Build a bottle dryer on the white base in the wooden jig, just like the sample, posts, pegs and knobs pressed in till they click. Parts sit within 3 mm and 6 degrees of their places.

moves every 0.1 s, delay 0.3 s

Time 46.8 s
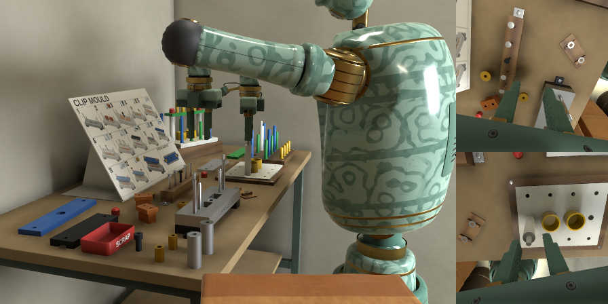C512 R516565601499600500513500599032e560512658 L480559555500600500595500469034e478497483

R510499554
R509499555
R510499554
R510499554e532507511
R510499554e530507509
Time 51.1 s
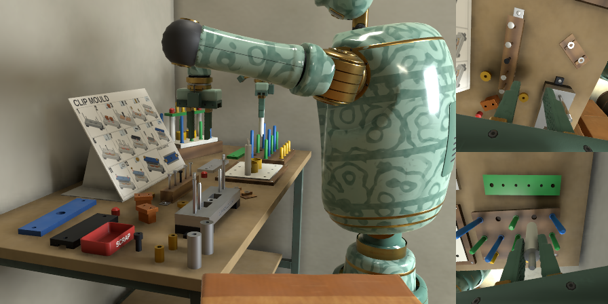C512 R532559691500600501514499599019e603516677 L480559555500600500595500469034e478497483

R496502449
R496505447
R496506447
R496506448
R496508448
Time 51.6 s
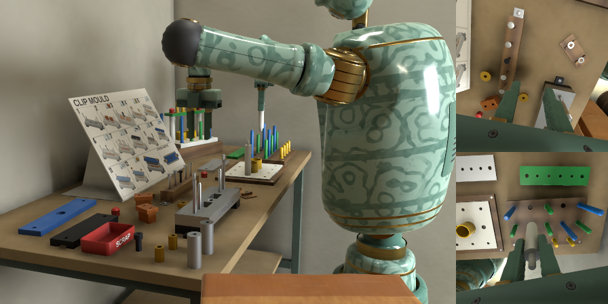C512 R530552670500600501514499599019e601511677 L480559555500600500595500469034e478497483

R496515450
R496523456
R497532467
R499536479
R500531489
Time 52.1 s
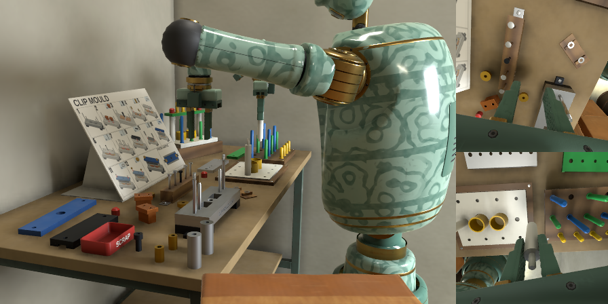C512 R527558641500600501514499599019e592511675 L480558555500600500595500469034e478497483

R501522496
R501511499
hold
hold
R499503500
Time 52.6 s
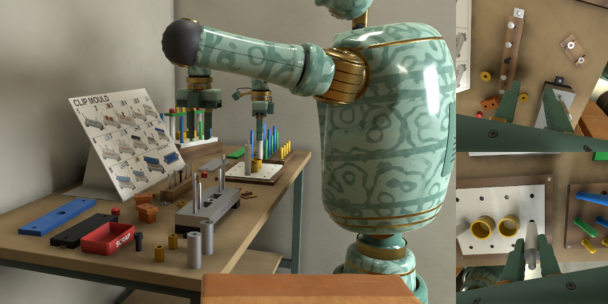C512 R527573633500600500514500599019e587519673 L480559555500600500595500469034e478497483

R499506501
R499507501
R500507500
R501507500
R501508500
R500508500
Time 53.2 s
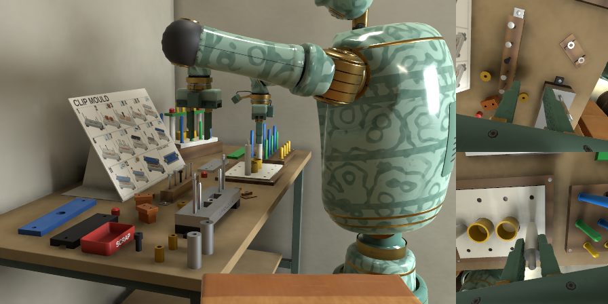C512 R526576634500600500514500599019e587521673 L480559555500600500595500469034e478497483

R500509500
R500510500
hold
hold
R500506501
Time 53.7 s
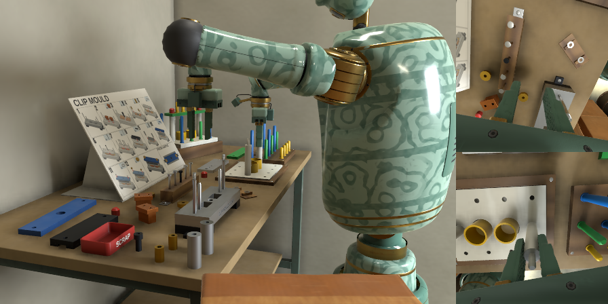C512 R526578633500600500514500599019e587522673 L480558555500600500595500469034e478497483

R501503500500500500513
R500502500
R500500500
hold
R501497500
R500493500
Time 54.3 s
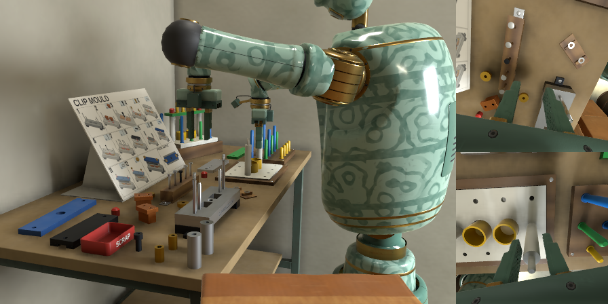C512 R526579634500600500514500599032e587523673 L480559555500600500595500469034e478498483

R500486500
R500474499
R500466502e499484501
R498468513
R496477526
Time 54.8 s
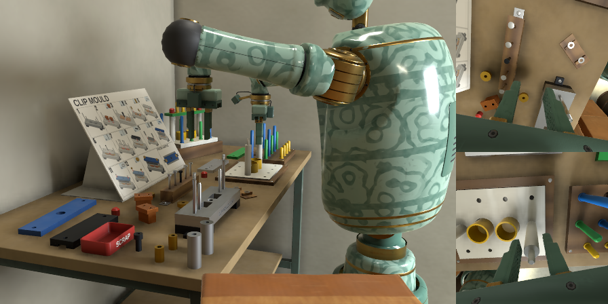C512 R526576634500600500514500599032e587521673 L480559555500600500595500469034e478497483

R494489537
R492499544500500500494
R492503543
R494504537
R496506526
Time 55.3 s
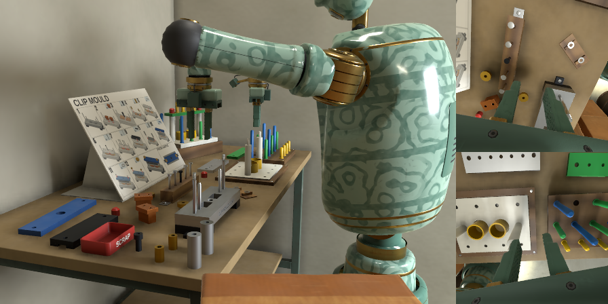C512 R524563646500600500514500599032e590514675 L480558555500600500595500469034e478498483

R498507513
R499505505
hold
R500500500500501500500
hold
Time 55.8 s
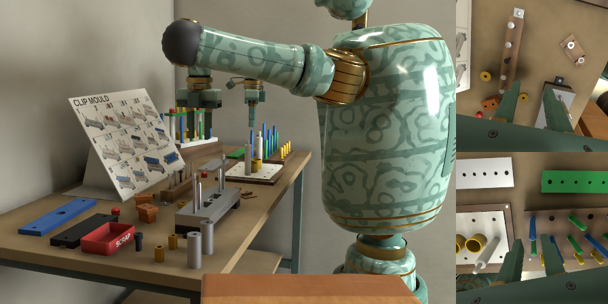C512 R522565660500600500514500599026e592517675 L480558555500600500595500469034e478498483

hold
R501499499
hold
hold
hold
R500505500
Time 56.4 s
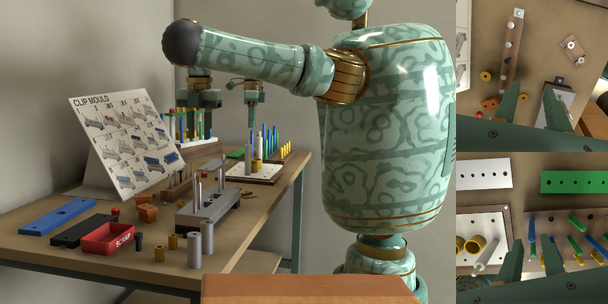C512 R521566661500600500515500599026e592517675 L480559555500600500595500469034e478498483

R500512500
R501519499
R501523499
R501520500
R501515500
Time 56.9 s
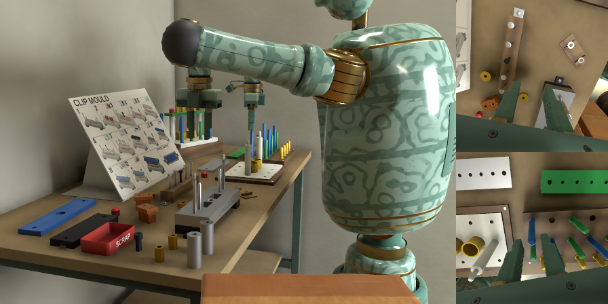C512 R521569660500600500515500599026e592519675 L480559555500600500595500469034e478498483

R501508500
hold
hold
R501499499500499500474
hold
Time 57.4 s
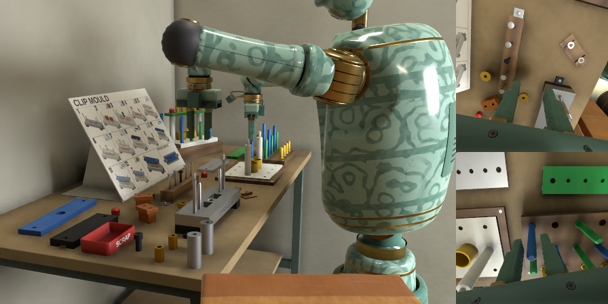C512 R522578660500600500515500599026e593523675 L480559555500600500595500469034e478498483

hold
hold
R500498500
R500492500
R499487497
R496487485
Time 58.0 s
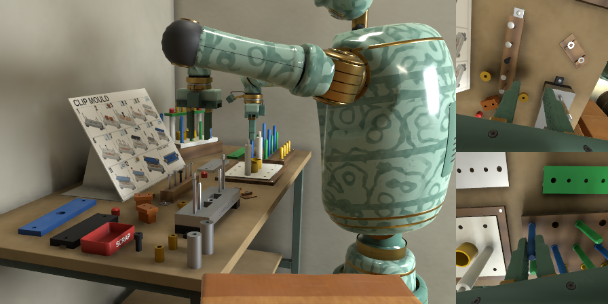C512 R522577660500600500514500599011e593523675 L480559555500600500595500469034e478498483

R491489472
R487494461
R485498456
R485499454
R485498453
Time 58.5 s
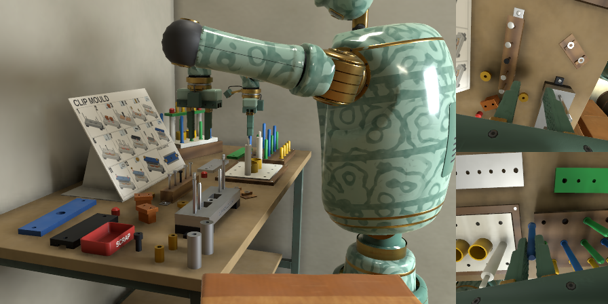C512 R519572652500600500514500599011e589520674 L480559555500600500595500469034e478498483

R485499453
R485499454e468501481
R484499453
R485499453
R486499456
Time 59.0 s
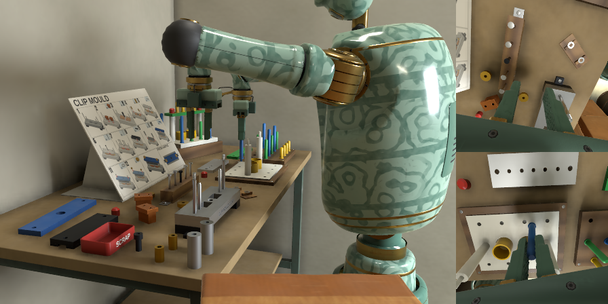C512 R511572628500600500514500599011e573519668 L480559555500600500595500469034e478498483

R487500461
R491503473
R496505485
R499504495
hold
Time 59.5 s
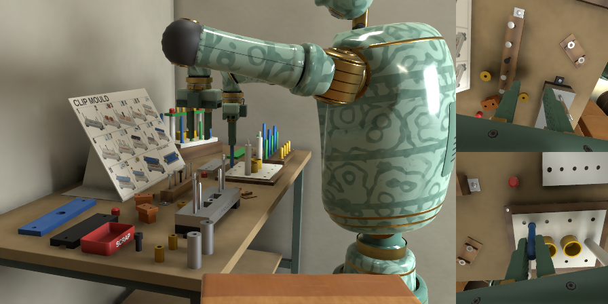C512 R503572605501600500514500599011e557518655 L480559555500600500595500469034e478497483

hold
hold
R501502499
R501505499
R501507500
R501507500
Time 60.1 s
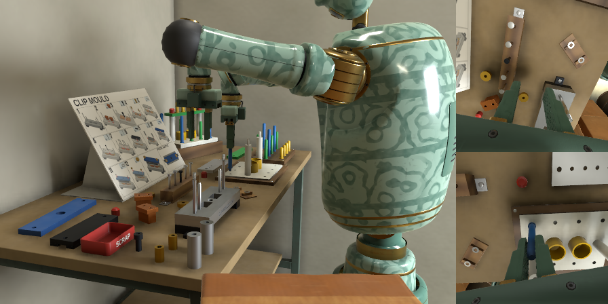C512 R502573603500600500514500599011e555519653 L480559555500600500595500469034e478497483

R501508500
R501509500
R501511500
R500512500
R500510500
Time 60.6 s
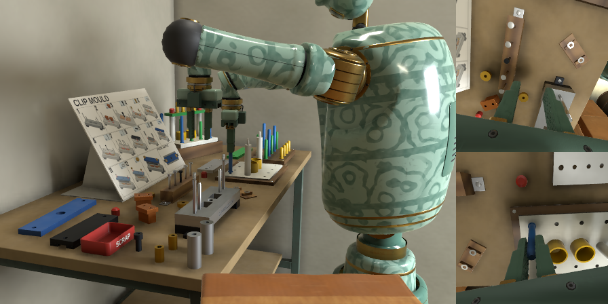C512 R502576603500600500514500599011e555521653 L480558555500600500595500469034e478497483

hold
hold
R501505500
R501503500500500500513
R501502500
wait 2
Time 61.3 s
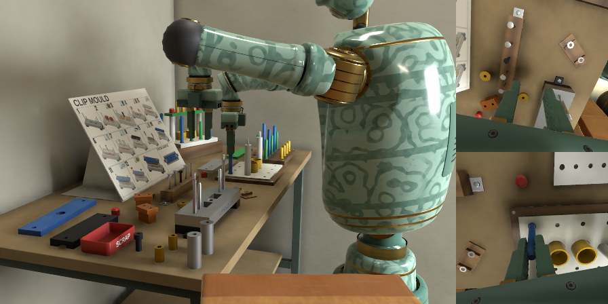C512 R502578603500600500514500599011e555522653 L480559555500600500595500469034e478498483

R500498500
R500492500e499498500
R501483500e499492501
R502471502e501481503
R505462507e505474506
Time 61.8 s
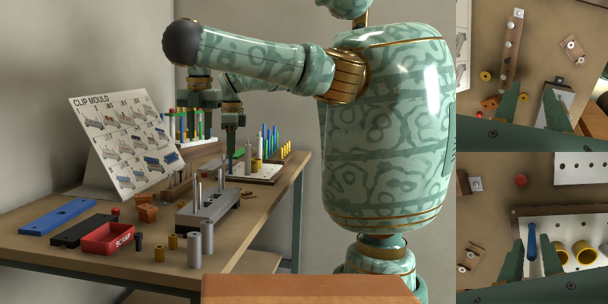C512 R502579603500600500514500599024e555522653 L480558555500600500595500469034e478497483

R513469521e516479516
R521482535e527490525
R526492543
R528495545500500499503
R528497545
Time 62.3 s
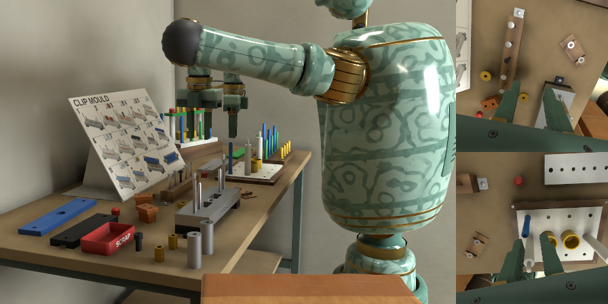C512 R505564607499600500514500599024e558513657 L480558555500600500595500469034e478497483

R527497545
R527498545
R528498545
R528500545
R526504543
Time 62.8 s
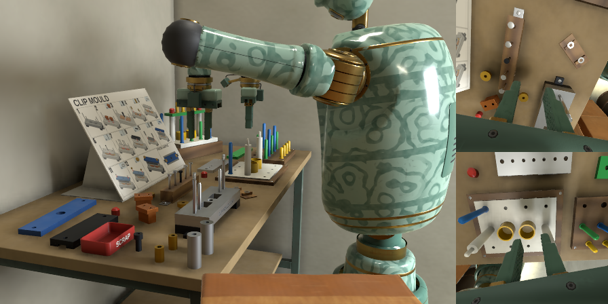C512 R517561628500600500514500599027e579512671 L480558555500600500595500469034e478498483

R521517536
R515528524
R508527513
R504521505
R501511500
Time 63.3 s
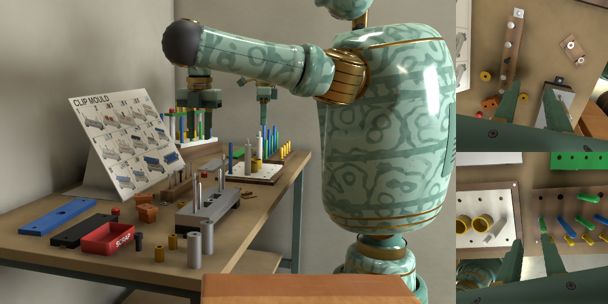C512 R532564653500600499514501599027e600515677 L480558555500600500595500469034e478498483

hold
hold
hold
R501504500
R500510500
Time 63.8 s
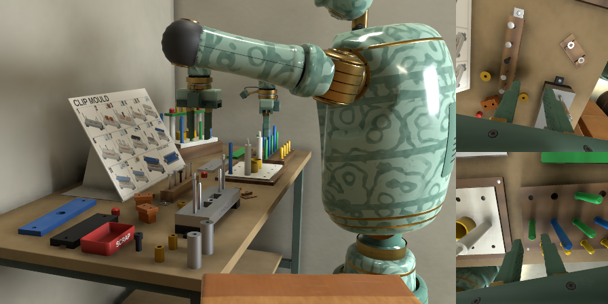C512 R534573656501600500514500599027e604519677 L480558555500600500595500469034e478498483

R500516500
R500519500
R500516499
R500512499
R500506500
R501502500
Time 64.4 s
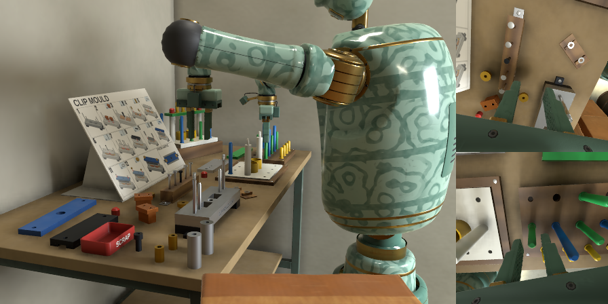C512 R534579656501600500514500599027e603522677 L480559555500600500595500469034e478498483

hold
R501499500501500501473
hold
R500499499500500500500
hold
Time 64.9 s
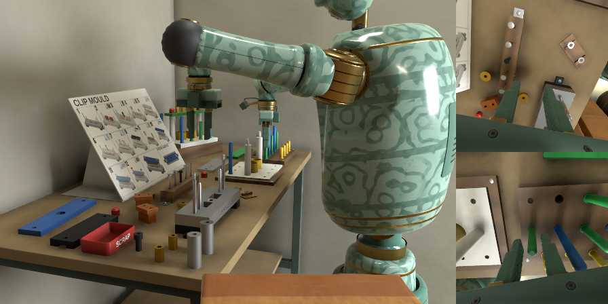C512 R534583656501600500514500599027e603524677 L480559555500600500595500469034e478498483

R500498500
R500492500
R498485499
R483486493
R466490486e463504493
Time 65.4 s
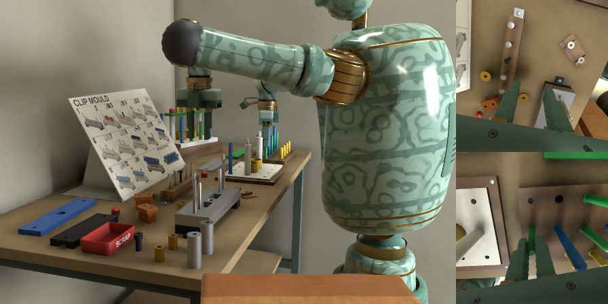C512 R534583656500600500514500599011e604523677 L480559555500600500595500469034e478498483

R456496481e454505489
R453498477
R458499469
R465499461
R478499454
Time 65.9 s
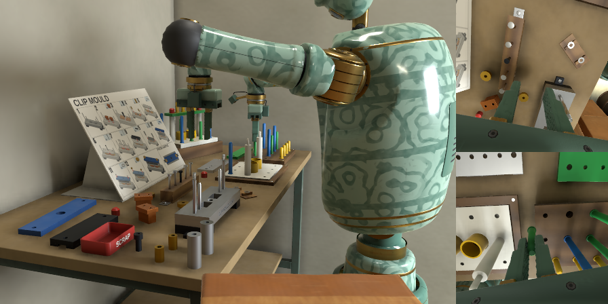C512 R522577651501600500514500599011e590523674 L480559555500600500595500469034e478497483

R489499449
R497499449
R500500452
R501503467
R501505481
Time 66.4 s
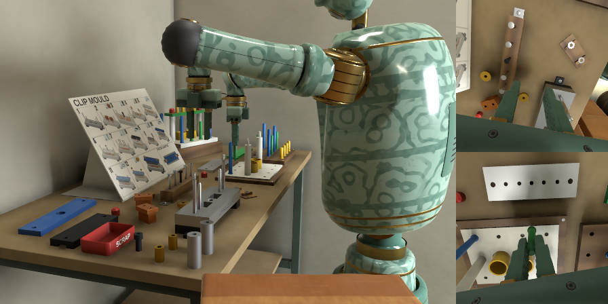C512 R506577630500600501514499599011e569522665 L480559555500600500595500469034e478498483

R501504492
hold
hold
hold
R501503500
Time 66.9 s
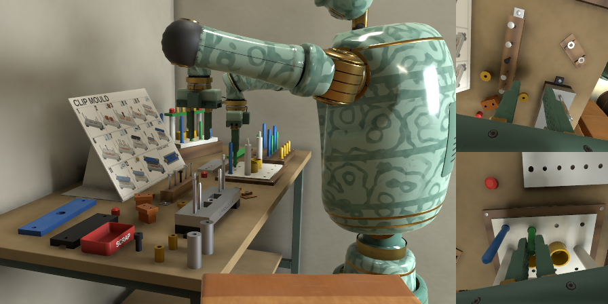C512 R506579615500600501514499599011e562522660 L480559555500600500595500469034e478498483

R501506499
R500507499
R500507500
R501507500
R501509500
R501511500
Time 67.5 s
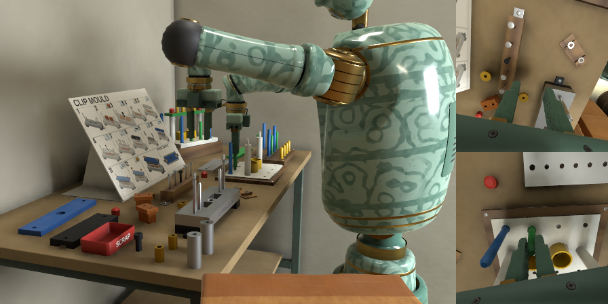C512 R506580614500600500514500599011e562524660 L480559555500600500595500469034e478498483

R501512500
R501510500
hold
hold
R501505500
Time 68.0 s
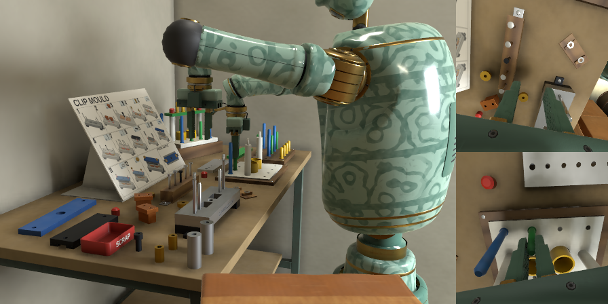C512 R506583614500600501514499599011e563526660 L480558555500600500595500469034e478498483

R501503500500500500513
R501502500
hold
hold
R500498500
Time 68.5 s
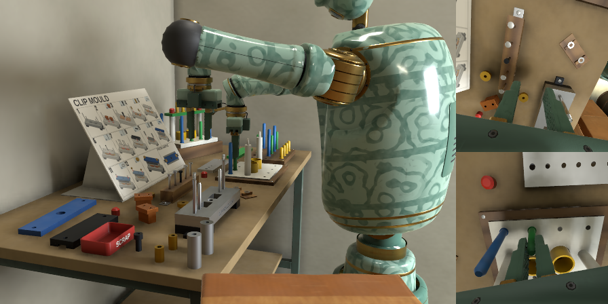C512 R506583614500600501514499599011e563525660 L480559555500600500595500469034e478498483

R500492500e500499500
R501484500
R502472501
R503463504
R508460512
